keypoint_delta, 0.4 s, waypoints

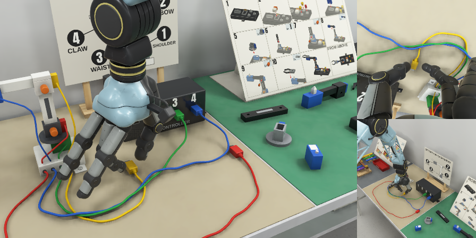R -101 424 595, -7 100 6, -69 -1 -72, 26, tips 0 -26 175, 30 124 157, 0 24 178, -30 125 157. Camera 465, -1 50 87, 100 2 0

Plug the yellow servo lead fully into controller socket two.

R500519500503499504497499497t500500500i500500500m500500500r500500500
